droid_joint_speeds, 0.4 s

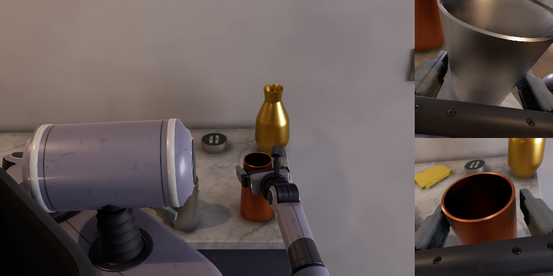R joints 64 -6 -58 63 -123 30 -8, 593 192 147, 49 83 -25, 86 -51 1, 94. L joints 35 82 -55 99 -16 57 -103, 410 294 73, 24 -94 -25, -97 -25 -1, 94. Torso joints 389. Camera -190 -508 857, 57 65 -50, 74 -67 -4

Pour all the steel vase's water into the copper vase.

[0.02, -0.05, -0.01, -0.08, 0.04, -0.03, -0.05, 0.43, 0.00, -0.02, 0.00, 0.02, -0.02, -0.03, 0.01, 0.43, 0.000]
